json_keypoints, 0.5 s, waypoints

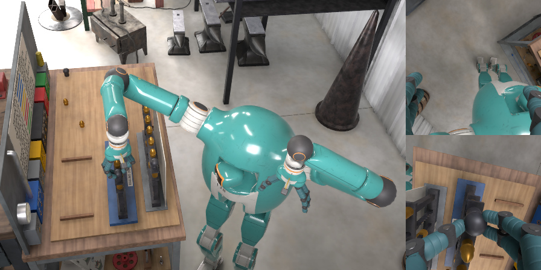R 371 -359 1150, 5 -5 -100, 79 -61 6, 19, tips 0 -18 143, 12 19 145, -12 19 146. L 276 208 1275, 0 0 -100, 0 -100 0, 126, tips 0 75 145, 12 -74 147, -12 -74 147. Base. Camera 1161 297 2446, -62 -27 -73, -45 89 6
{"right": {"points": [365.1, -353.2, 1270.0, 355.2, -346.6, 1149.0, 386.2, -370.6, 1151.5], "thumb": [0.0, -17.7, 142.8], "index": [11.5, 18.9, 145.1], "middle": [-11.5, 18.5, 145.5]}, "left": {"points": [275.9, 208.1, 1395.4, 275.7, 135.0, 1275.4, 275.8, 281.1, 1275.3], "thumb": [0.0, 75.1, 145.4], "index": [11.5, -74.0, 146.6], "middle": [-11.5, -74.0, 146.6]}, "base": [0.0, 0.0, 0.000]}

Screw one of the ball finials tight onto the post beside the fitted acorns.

{"right": {"points": [375.2, -351.5, 1267.0, 375.9, -345.9, 1146.6, 371.3, -369.9, 1147.9], "thumb": [0.0, 9.3, 128.8], "index": [11.5, -5.1, 135.1], "middle": [-11.5, -8.0, 134.0]}, "left": {"points": [276.0, 207.8, 1395.4, 275.9, 134.6, 1275.5, 275.9, 280.7, 1275.4]}, "base": [-0.2, -0.1, 0.000]}
